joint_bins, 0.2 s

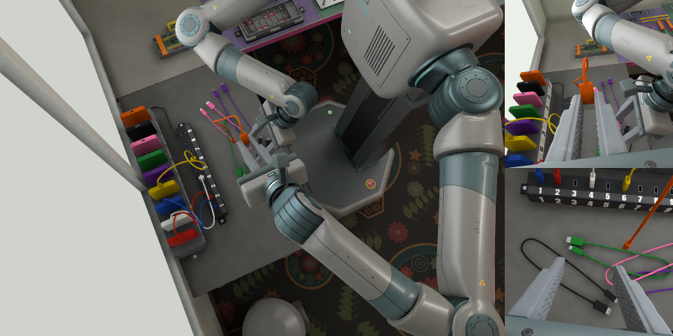R joints 66 8 -96 128 43 -111 120, 430 30 130, 42 -4 -91, -9 -100 0, 64. L joints 85 61 -77 125 119 -49 -34, 490 106 399, 2 -82 -57, -100 -2 0, 16. Torso joints 801. Base. Camera 609 388 1226, -12 -27 -96, -91 42 0

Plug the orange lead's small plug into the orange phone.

128 128 128 128 128 128 128 128 128 128 128 128 128 128 128 0 128 128 128 128
